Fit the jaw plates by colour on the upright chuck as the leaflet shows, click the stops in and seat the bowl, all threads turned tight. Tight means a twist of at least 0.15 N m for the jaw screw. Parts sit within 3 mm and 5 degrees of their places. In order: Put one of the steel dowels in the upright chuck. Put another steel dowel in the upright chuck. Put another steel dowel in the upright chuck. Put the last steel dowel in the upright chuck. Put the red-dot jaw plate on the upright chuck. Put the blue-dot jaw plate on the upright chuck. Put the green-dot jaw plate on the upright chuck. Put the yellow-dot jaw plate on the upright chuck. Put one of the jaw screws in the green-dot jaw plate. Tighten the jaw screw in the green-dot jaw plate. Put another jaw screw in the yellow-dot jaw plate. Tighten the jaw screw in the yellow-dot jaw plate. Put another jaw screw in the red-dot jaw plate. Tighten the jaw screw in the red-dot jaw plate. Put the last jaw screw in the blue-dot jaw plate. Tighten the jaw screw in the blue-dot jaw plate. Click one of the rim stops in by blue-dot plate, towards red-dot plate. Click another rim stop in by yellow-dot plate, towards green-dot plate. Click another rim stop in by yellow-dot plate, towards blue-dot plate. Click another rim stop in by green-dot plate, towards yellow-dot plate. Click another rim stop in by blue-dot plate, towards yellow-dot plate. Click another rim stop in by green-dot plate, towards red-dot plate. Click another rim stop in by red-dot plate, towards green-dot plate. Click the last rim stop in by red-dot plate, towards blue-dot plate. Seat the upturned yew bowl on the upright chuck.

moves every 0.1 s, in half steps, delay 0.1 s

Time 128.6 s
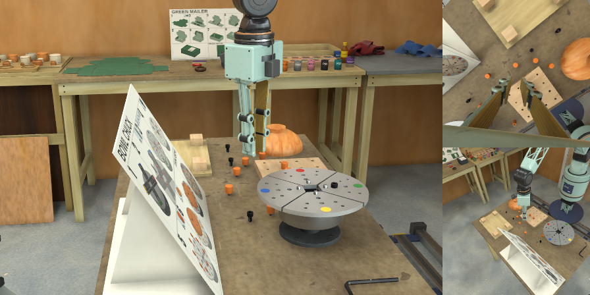C520 R517603547501600500564499577027e615455567

R451526590501498503500
R456526579
R467522560503498503500
R477522540
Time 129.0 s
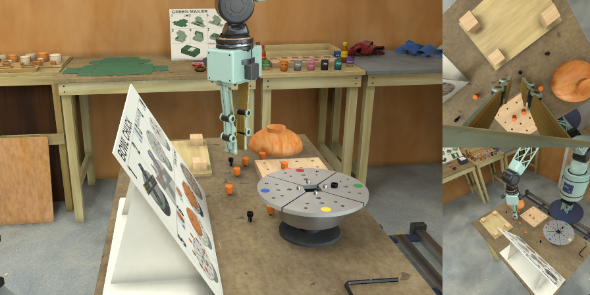C520 R507608565501600499563500578027e607462577

R487520520
R494516508
R500510500
R500506500502500501500
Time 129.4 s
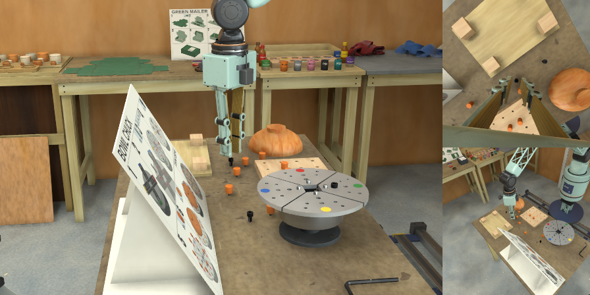C520 R505612569500600500562500578027e604465580

R500502500
R500500500
hold
R500504500
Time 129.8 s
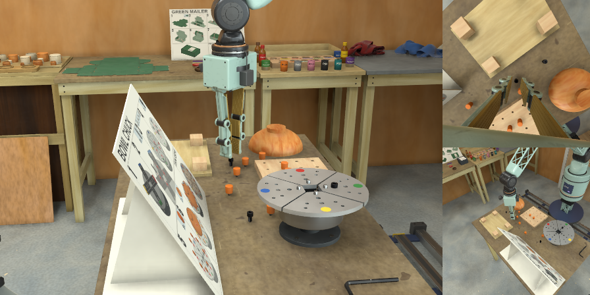C520 R505613569500600500562499578027e604465579

R502514501
R502518501
R500516500
R500510500
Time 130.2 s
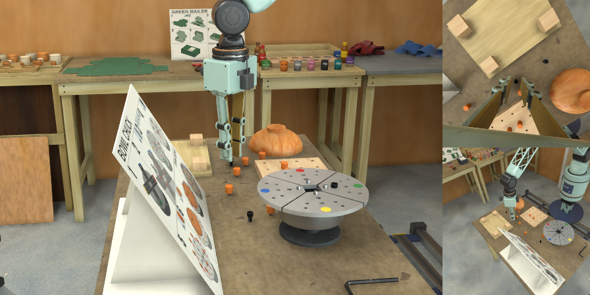C520 R505615569500600501562499578027e603466579

R500506500
hold
hold
R500500500500500500473
hold
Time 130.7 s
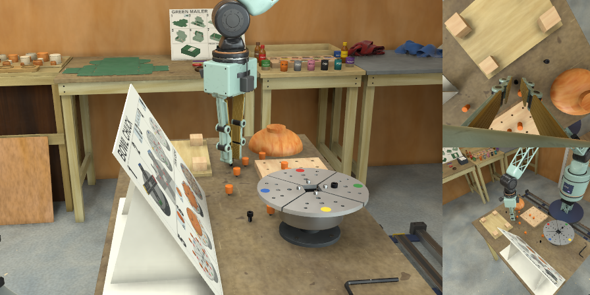C520 R505616569500600501562499578027e603467579

hold
hold
hold
hold
R501488498
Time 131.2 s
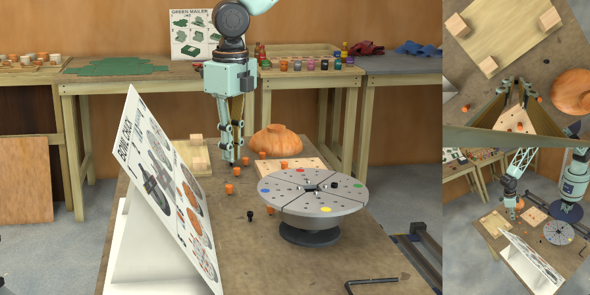C520 R505616569500600501562499578012e603467579

R501470498
R503448488
R510438474
R520440450
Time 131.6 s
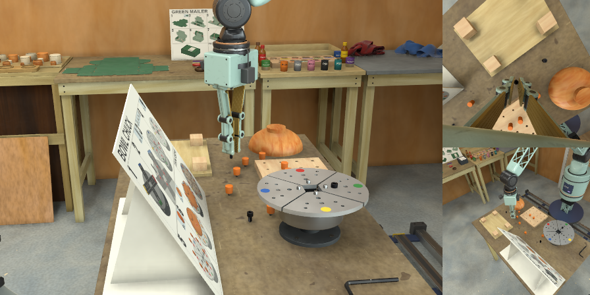C520 R506609567500600500562500578012e605464579

R528452427
R535466408
R539474399
R540476395
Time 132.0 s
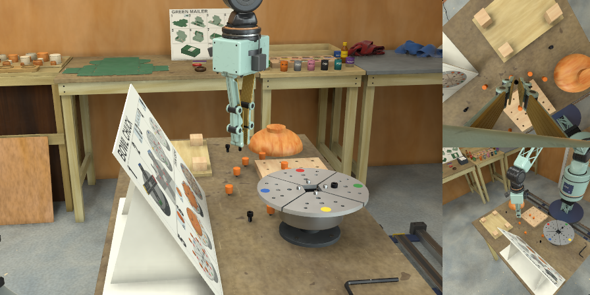C520 R512600552500600501562499578012e612457572

R539478395
R539476395
R540476397
R540476395
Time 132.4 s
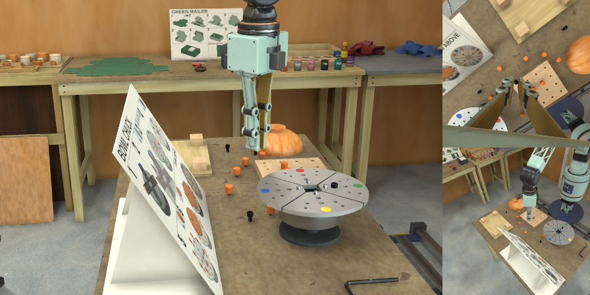C520 R520595530500600502562499578012e618453560

R541476394
R539476393
R540476395
R540476395
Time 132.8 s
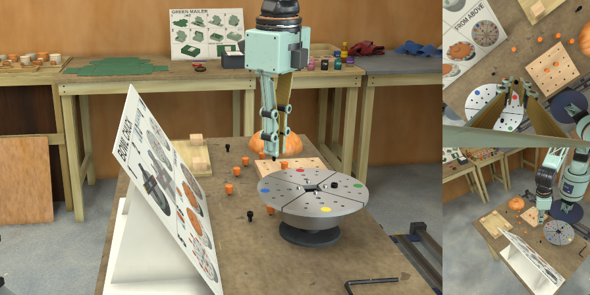C520 R528590509500600502563499578012e624450549

R538478396
R539478395
R538478396
R537482403
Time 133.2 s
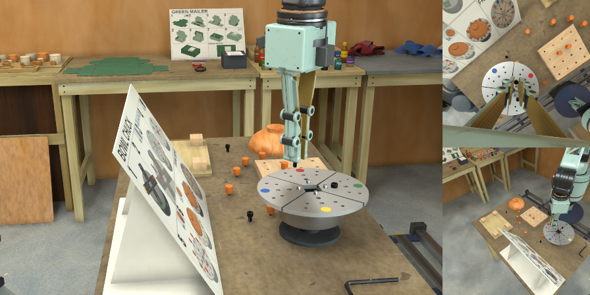C520 R537585487500600502562499578012e630450538

R531490415
R525508435
R518528455
R510540474
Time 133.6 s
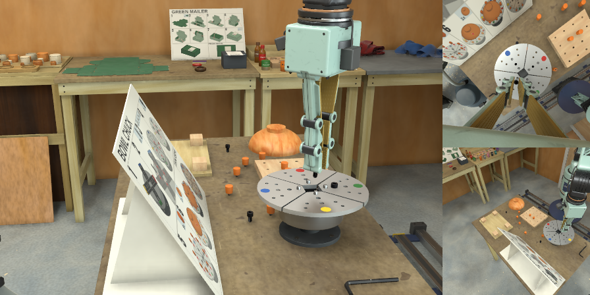C520 R543585471500600502562499578012e633451529

R505538489
R502524496
hold
hold
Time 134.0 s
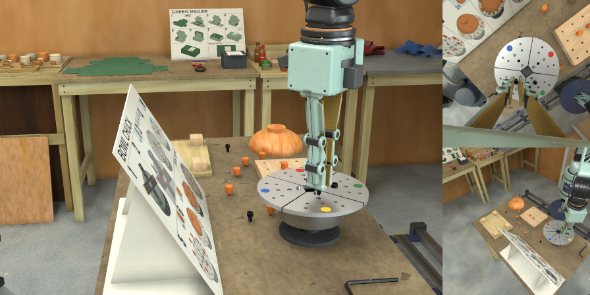C520 R544591469501600501562499578012e632454526

hold
R500502500
R500506500
R500508500
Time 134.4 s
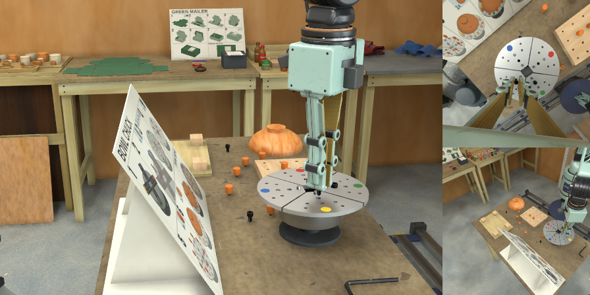C520 R544591469500600501562499578012e632454526

R500506500
R500506500499500502500
R500508500
R500512500
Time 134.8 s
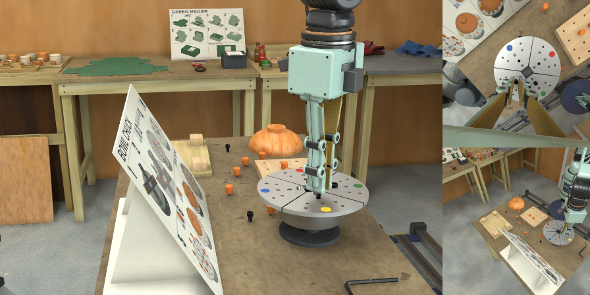C520 R544593469500600500562500578012e632455526

R500510500
R500510500
R500508500
R500508500
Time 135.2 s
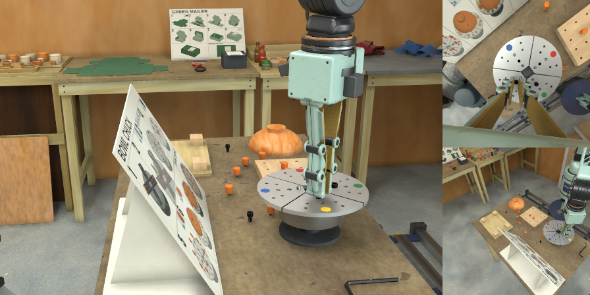C520 R544595469500600500562500578012e631455526

R500500500
hold
hold
hold
hold
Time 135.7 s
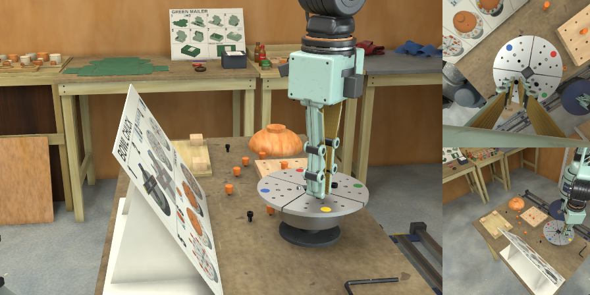C520 R544595469500600500562500578012e631455526

hold
R500500500500534500500
R500500500500568500500
R500500500500582500500
R500500500500582500500
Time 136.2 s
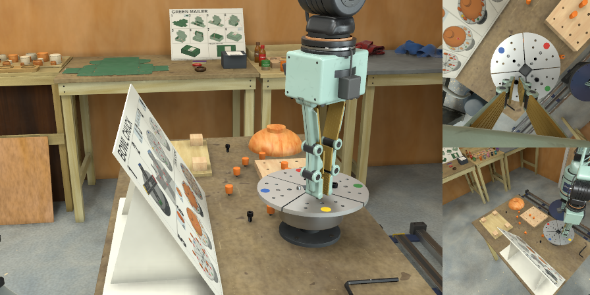C520 R544595469500600500583500555012e631455526

R500500500500582500510
R500500500500558500506
hold
hold
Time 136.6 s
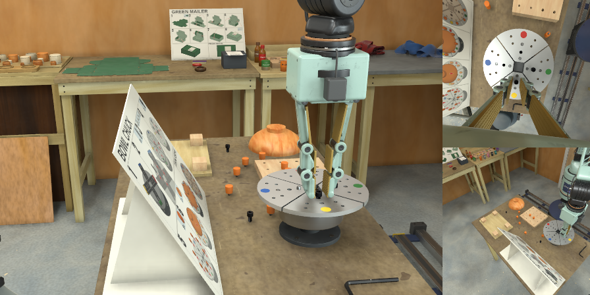C520 R544595469500600500599500511022e631455526

hold
R501502492500500500500
R503506484
R508508482
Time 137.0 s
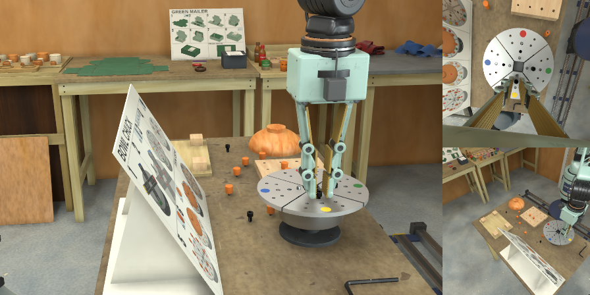C520 R544595468500600500599500511018e631456526

R515508487
R512504503
R505504522
R503504537
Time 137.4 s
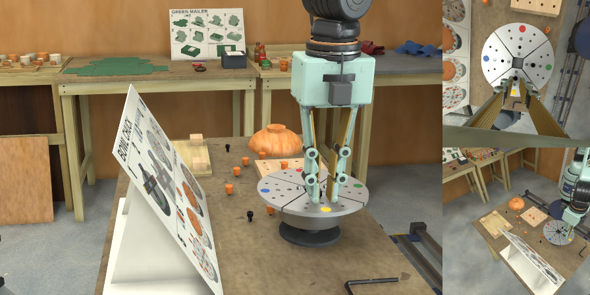C520 R545596466499600500599501511020e632456524

R503502541
R492500527
R480500511
R478500490
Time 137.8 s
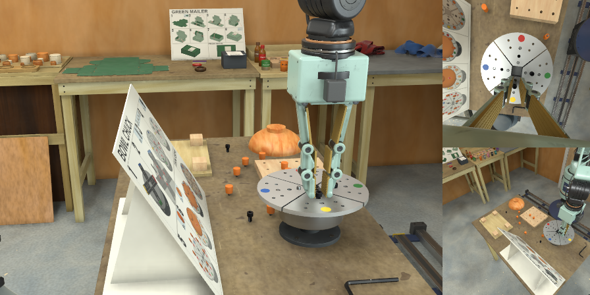C520 R544596472500600500599500511018e631454528

R491500476
R496500465
R497500463
R507500475
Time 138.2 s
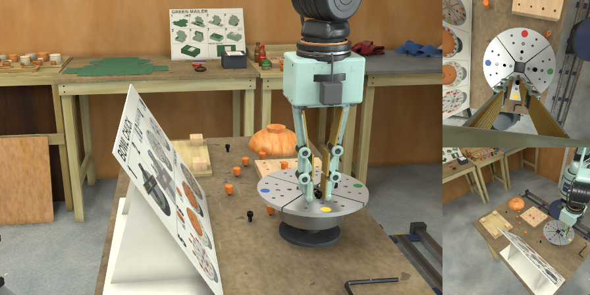C520 R543597468501600501599499511020e629458525

R521500488
R522498510
R508498526
R503500537
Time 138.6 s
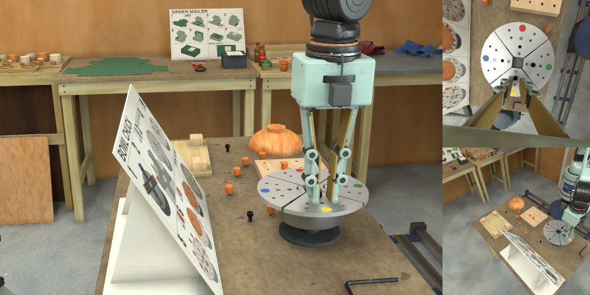C520 R545597466499600500599501511020e632456524

R502500540
R492500527
R479498512
R480498491
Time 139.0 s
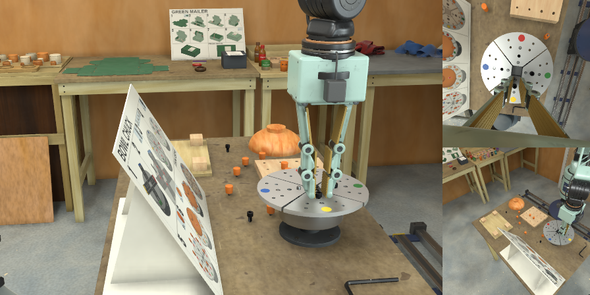C520 R544597472499600500599501511018e631454528

R490500474
R495500463
R497502463
R494500473
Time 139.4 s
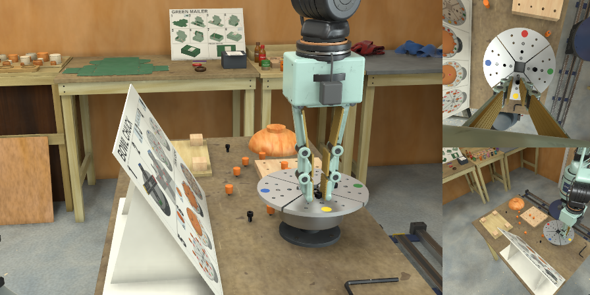C520 R543596468502600501599498511020e629458525

hold
R494500495
hold
hold
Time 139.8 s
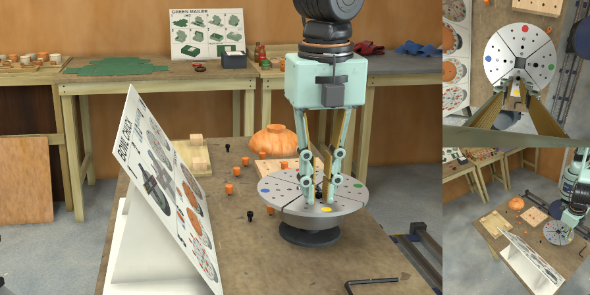C520 R543597465501600501599499511020e629459523

hold
hold
hold
R508500501
